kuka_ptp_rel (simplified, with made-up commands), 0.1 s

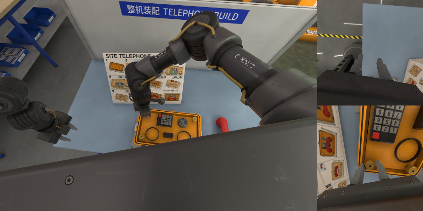R joints 81 -6 -119 92 -62 -10 94, 405 10 896, 0 0 -100, -100 -8 0, 34. L joints 91 54 -124 134 -65 -22 -132, 330 341 972, 0 0 -100, 90 -44 0, 40. Torso joints 885. Base. Camera 112 -10 1560, 44 -8 -89, -17 -99 0

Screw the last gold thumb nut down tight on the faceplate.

R: PTP_REL {A1 0.58, A2 -0.32, A3 -0.71, A4 0.21, A5 0.77, A6 0.45, A7 -12.30}
R: GRIP(33.3)
L: PTP_REL {A1 0.16, A2 0.02, A3 0.02, A4 0.12, A5 -0.11, A6 0.11, A7 0.12}
SET_torso({t1 -1.0})
